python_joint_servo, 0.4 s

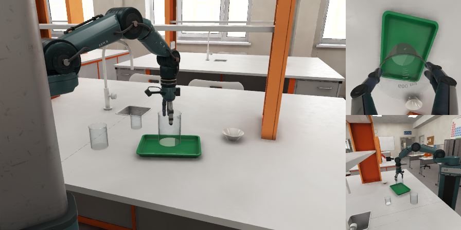R joints 64 4 62 69 0 50 -52, 281 -514 140, 0 0 -100, 96 -28 0, 82, tips 0 -48 123, 10 48 123, -10 48 123. Torso joints 745. Camera -597 -92 503, 84 -42 -34, -45 -89 0
arm.servo_j([1.110, 0.074, 1.077, 1.197, 0.002, 0.869, -0.904])
arm.gripper.move(0.082)
arm.move_thumb(0.000, -0.048, 0.123)
arm.move_index(0.010, 0.048, 0.123)
arm.move_middle(-0.010, 0.048, 0.123)
torso.move(0.745)

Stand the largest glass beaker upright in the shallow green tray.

arm.servo_j([1.105, 0.072, 1.157, 1.162, 0.004, 0.820, -0.900])
arm.gripper.move(0.067)
arm.move_thumb(0.000, -0.028, 0.122)
arm.move_index(0.010, 0.030, 0.123)
arm.move_middle(-0.010, 0.031, 0.123)
